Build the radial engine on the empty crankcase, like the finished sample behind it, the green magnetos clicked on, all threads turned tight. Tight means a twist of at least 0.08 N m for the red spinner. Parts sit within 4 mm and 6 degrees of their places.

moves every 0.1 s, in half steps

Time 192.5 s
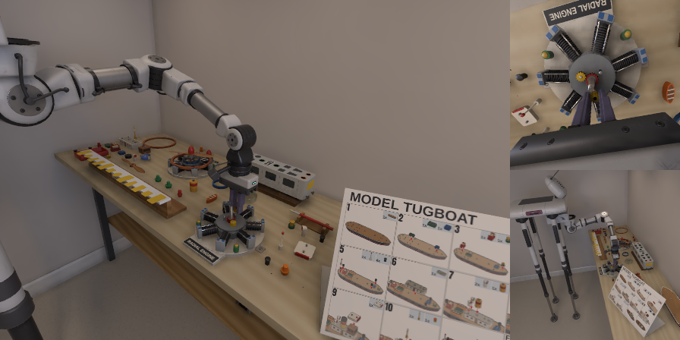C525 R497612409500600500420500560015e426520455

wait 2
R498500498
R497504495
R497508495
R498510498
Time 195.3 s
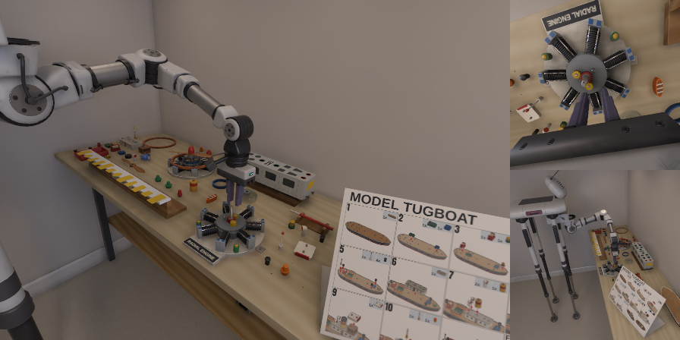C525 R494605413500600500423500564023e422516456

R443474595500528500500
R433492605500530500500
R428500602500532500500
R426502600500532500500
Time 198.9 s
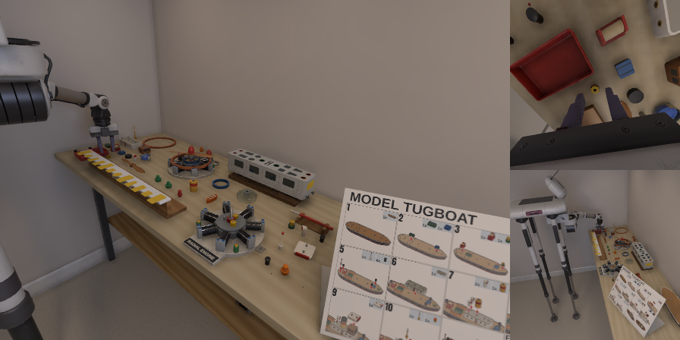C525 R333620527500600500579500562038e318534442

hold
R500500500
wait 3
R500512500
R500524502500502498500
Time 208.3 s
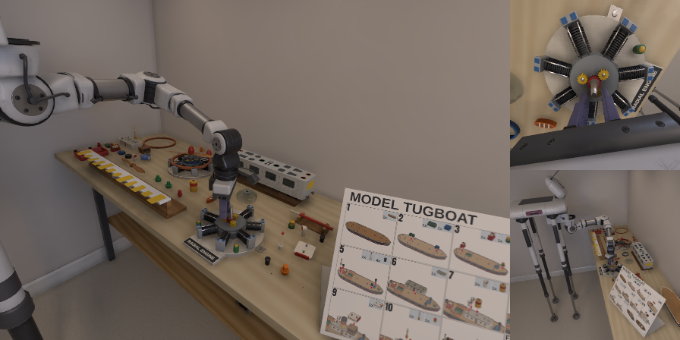C525 R488613407500600500490500400023e418532459

R478468553500478500540
R467484584500466500540
R462496603500456500540
R463500610500454500540e418500522
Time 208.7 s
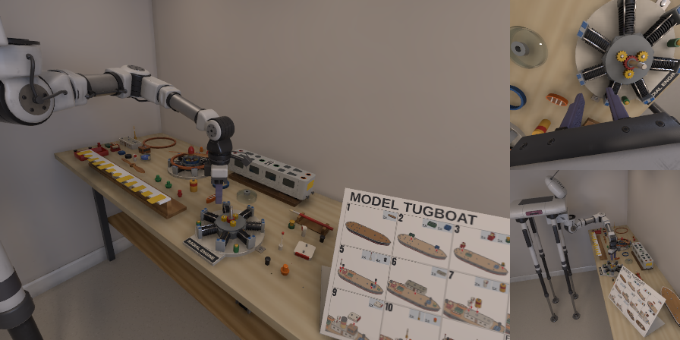C525 R480610425500600500517500401047e404529464

R467500612500454500540e423502517
R473500613500454500537e431502512
R479500614500454500500
R487500615500454502500
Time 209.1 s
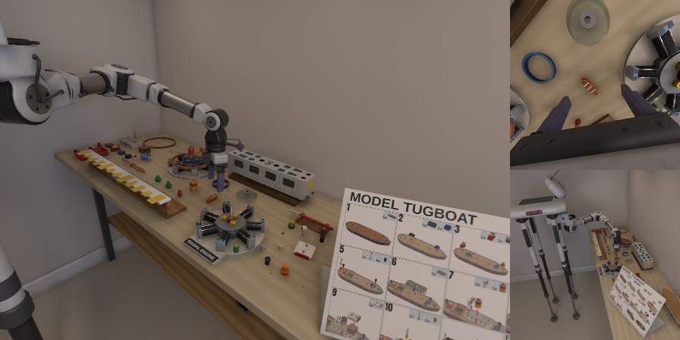C525 R475610449500600500549500413091e389529467

R493500616500454502500
R500500617500454500500
R506506610500458500500
R510520595502464500500
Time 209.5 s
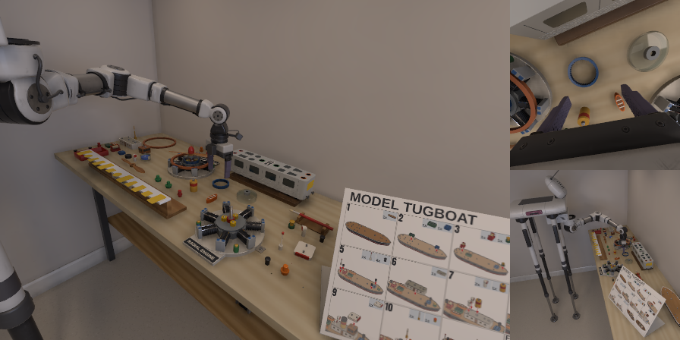C525 R474611473500600499574500433091e386530467

R510532568502472500500
R507542533
R503540509
R500530500
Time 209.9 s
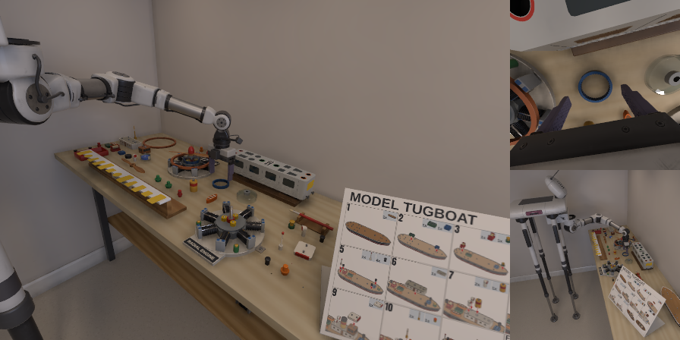C525 R475619480500600500580500440091e389535467

R500516500
R502508498
hold
R500500500
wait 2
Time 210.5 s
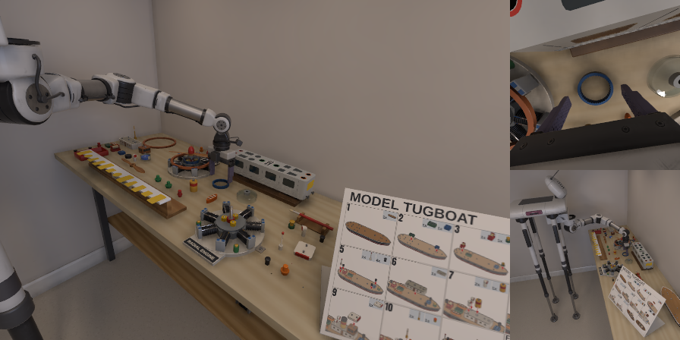C525 R475620480500600500580500440091e389536467

hold
R500512498498498500500
R500524498
R500530500
R502530500
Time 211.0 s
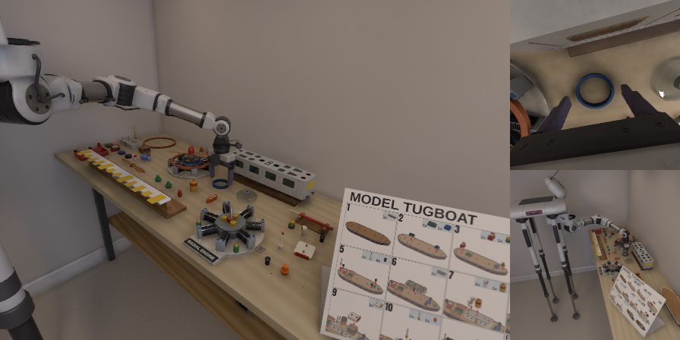C525 R475624480500600499580500440091e390538467

R500524500
R500514500
hold
R500502500
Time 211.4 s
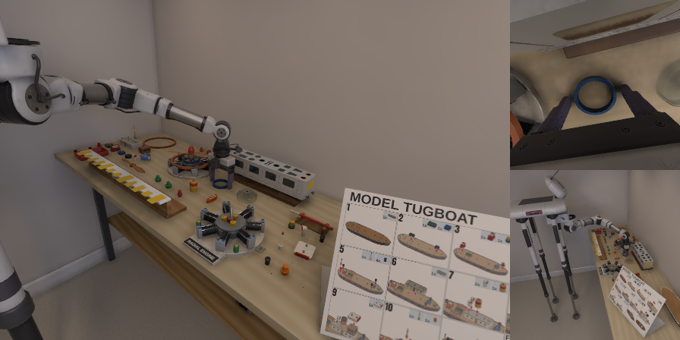C525 R476628480500600500580500440091e391540467

R500500500
hold
R500500500500500500470
R500500500
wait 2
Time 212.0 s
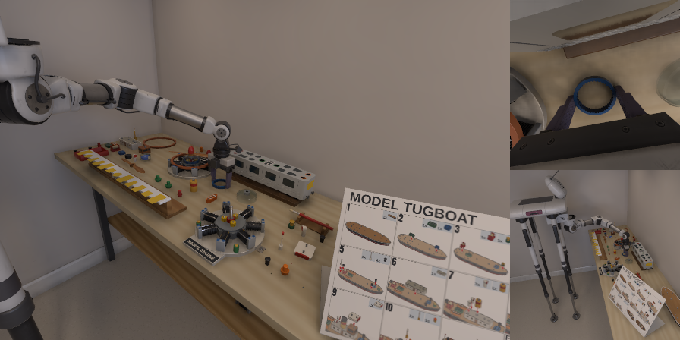C525 R476628480500600500580500440071e391540467

hold
hold
R500498500
R500484500
R500466500
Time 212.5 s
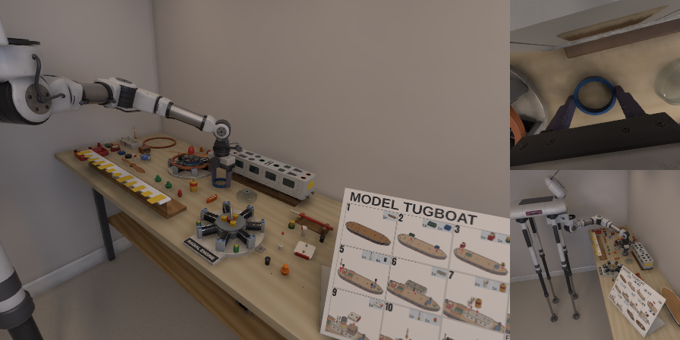C525 R476626480500600500580500440071e390539467

R500444500
R498434500
R498440500
R500460500
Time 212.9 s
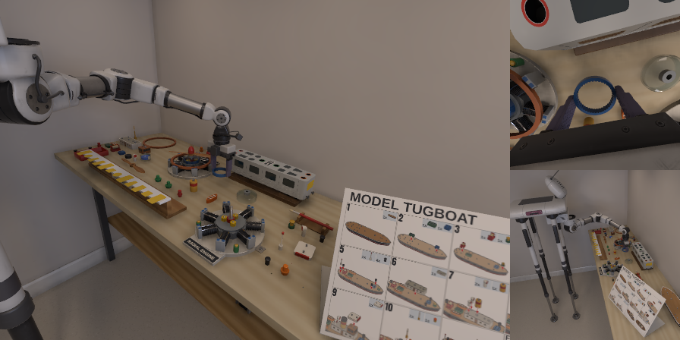C525 R475613480500600500580500440071e388533467

R500480500
hold
hold
hold
R500486500
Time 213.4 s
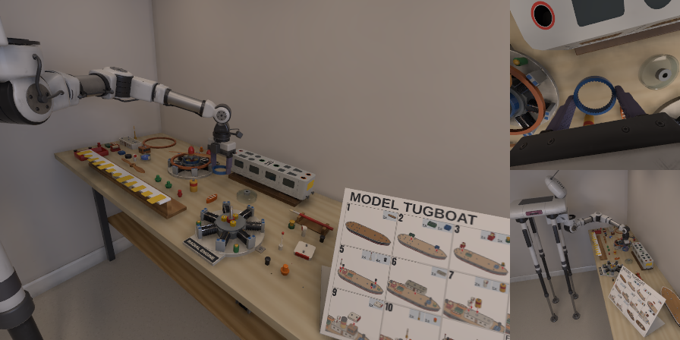C525 R475612480500600499580500440071e388531467

R500466500
R501440496
R502426486500504500500
R511426455500510500500
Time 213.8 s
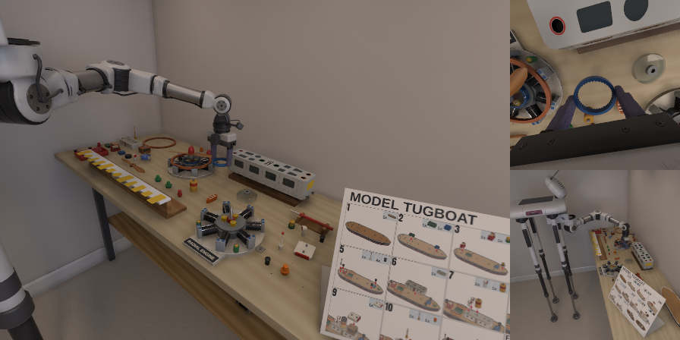C525 R476601479500600500580500440071e387525467

R519440418500516500500
R524464394500522500500
R526486385500524500500
R524500382500524502500
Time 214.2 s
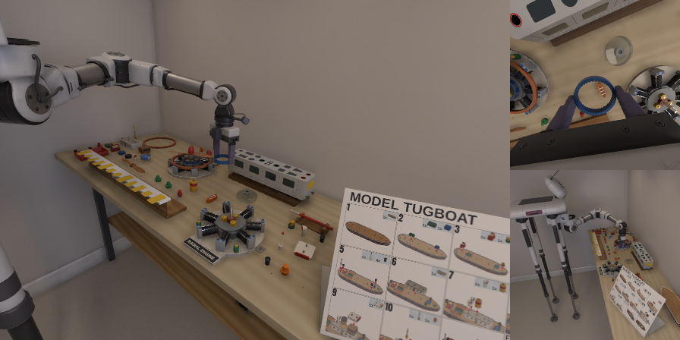C525 R480592461500600500572500430071e391520466

R526500381500524502500
R526500381500524500500
R526500383500524500500e561508487
R526500383498524500500e565510484
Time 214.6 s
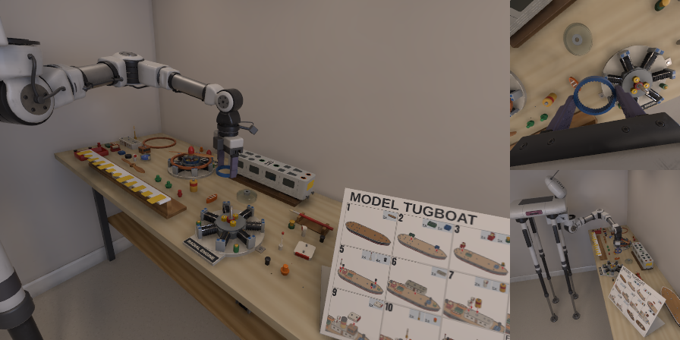C525 R486592433500600501556501417071e403519464

R526502383498524500500
R525514387500522500500
R524530396500520500500
R517556430498514500500
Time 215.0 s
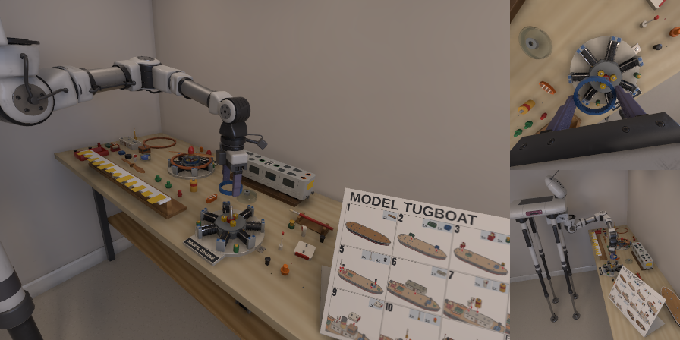C525 R492595409500600500542501409071e418521459

R507576467
R503572490
R500556498
R500536500
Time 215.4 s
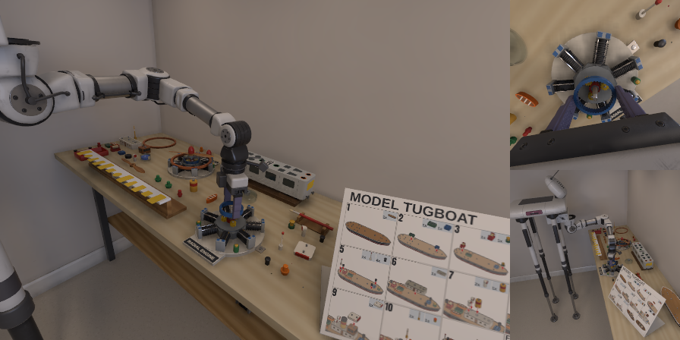C525 R493608404500600500540500408071e423529457

R500522502
hold
R500502500
R500500500
hold
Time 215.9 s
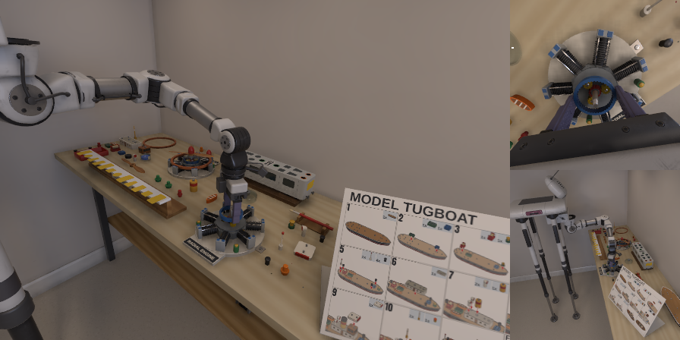C525 R493612404500600500540500408071e423530457

R500500500500502500500
hold
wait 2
R500502500
R500506500
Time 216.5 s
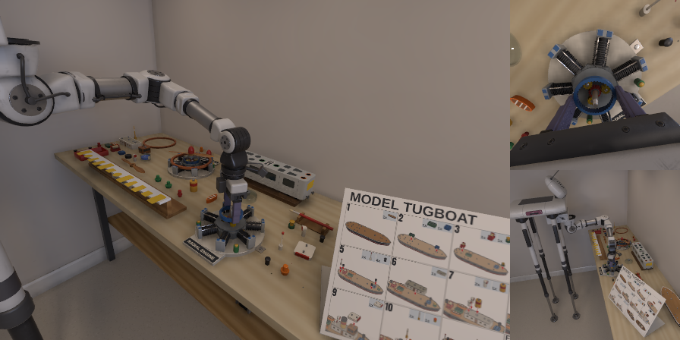C525 R493613404500600500539500408071e423531457

R500510500
R500510500
R500512500
R500512500
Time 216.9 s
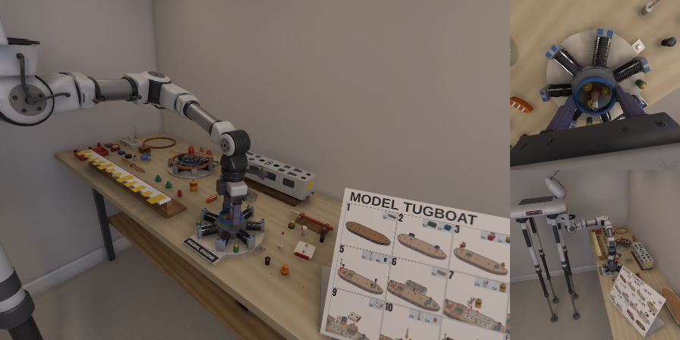C525 R493615404500600500539500408071e423532457

R500512500
R500510500
R500510500
R500512500
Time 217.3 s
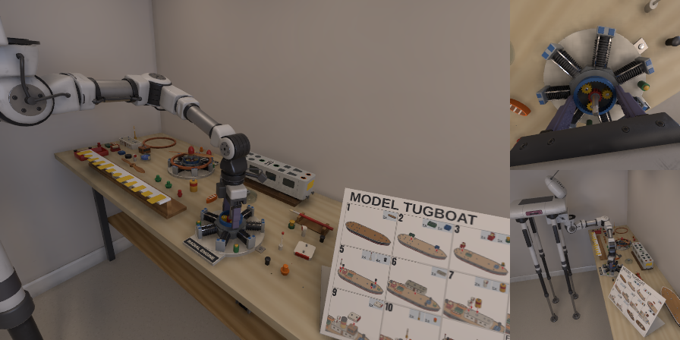C525 R493617404500600500539500408071e423533457

hold
hold
R500502500500500500510
R500502500500500500509
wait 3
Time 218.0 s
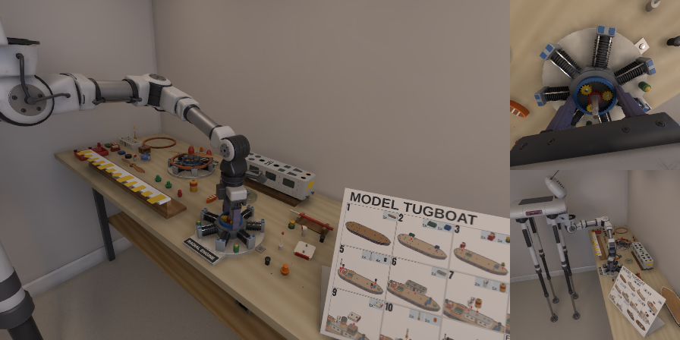C525 R493618404500600500539500408072e423533457

hold
hold
hold
R500498500500500500470
R500486500
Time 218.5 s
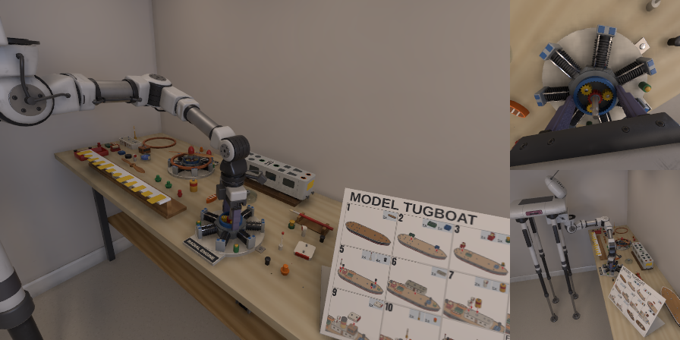C525 R493618404500600500539500408071e423533457

R502470500
R502458502500498500500
R504454503500496500500
R519462509500480500500
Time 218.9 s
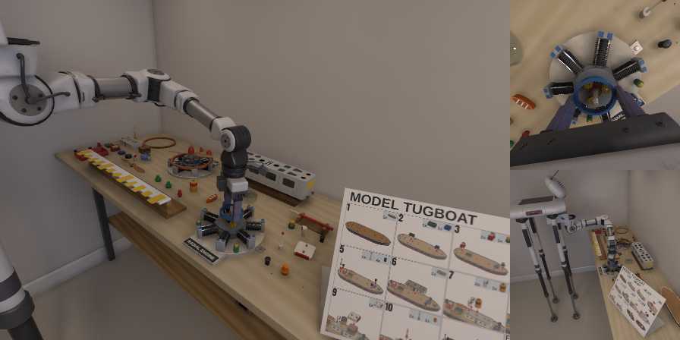C525 R494610405500600500540500408071e423529457

R538474516500464500500
R540488518500464500500
R528496514500474500500
R515498506
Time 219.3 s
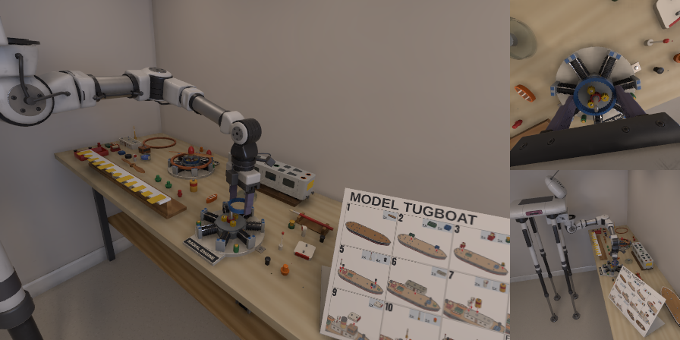C525 R499607408498600499560501420071e426528456

R515498506501494496500
hold
hold
hold
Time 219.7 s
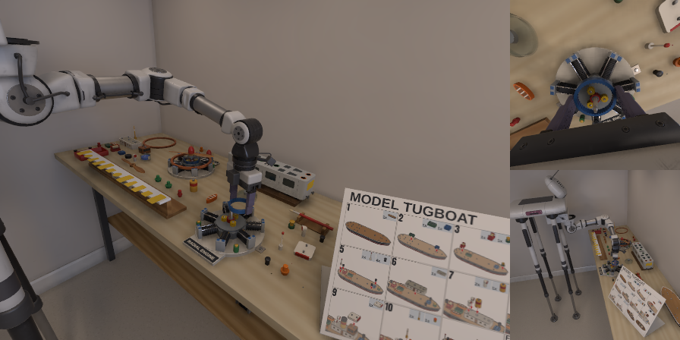C525 R500607408498600499562500421070e426528456

B506504500
B516511500
B528519500
B539526501
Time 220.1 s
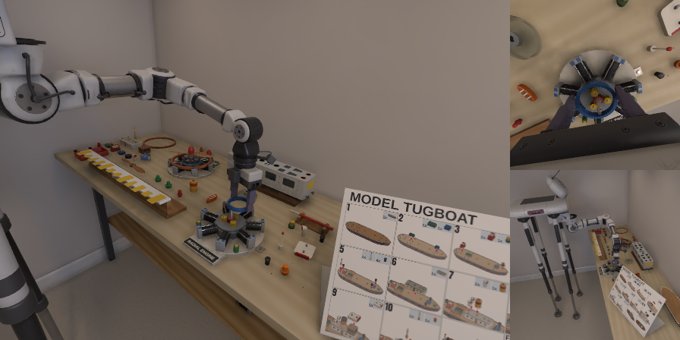C525 R500607410498600498562499421070e427529462

R509502520505502497500 B547532501
R500502502500500500500 B500500500
R498498498
hold
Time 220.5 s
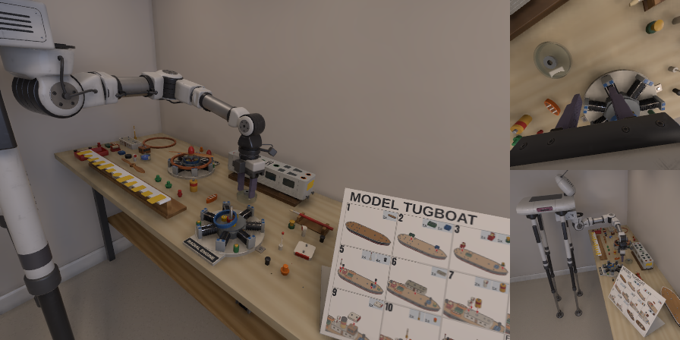C525 R503608430499600497563498422050e427528472

hold
hold
hold
hold
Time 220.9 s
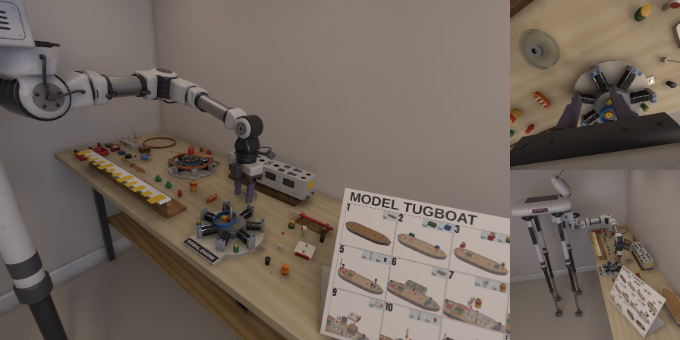C525 R501607421499600499563500422050e426528467

hold
hold
hold
B500500500
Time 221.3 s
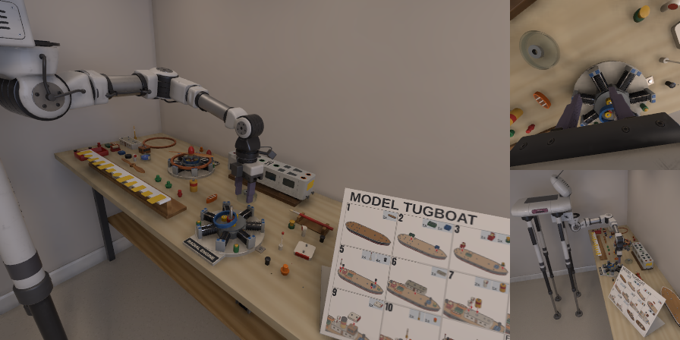C525 R502607421499600499562500422050e426528468

hold
hold
hold
hold
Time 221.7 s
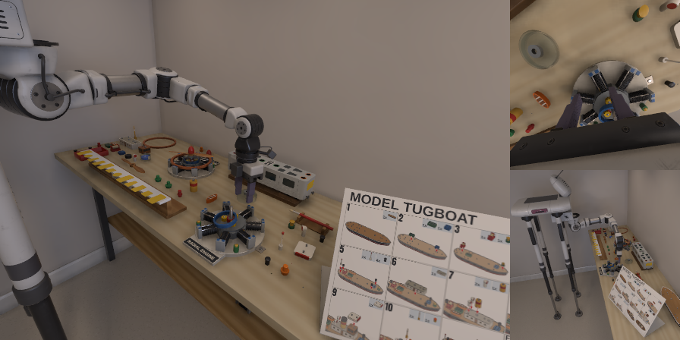C525 R502607420499600499562500422050e426528468

R498498498500500500540
R493496491500502498540
R487494482501502494540
R474494470504504488540
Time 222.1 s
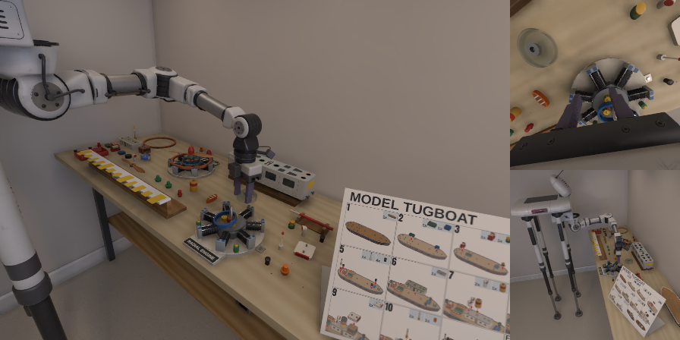C525 R500606418501600499562499421052e426528468

R466494458504506484540
R459498449505508483500
R457506447504508484500
R463512452502508486500
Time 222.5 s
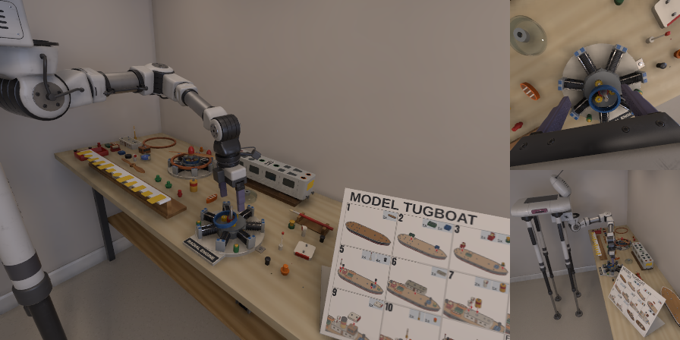C525 R492606408513599503557495418092e423525470

R471516461502506488500
R480514475501504490500
R486510484
R493506493500500498500
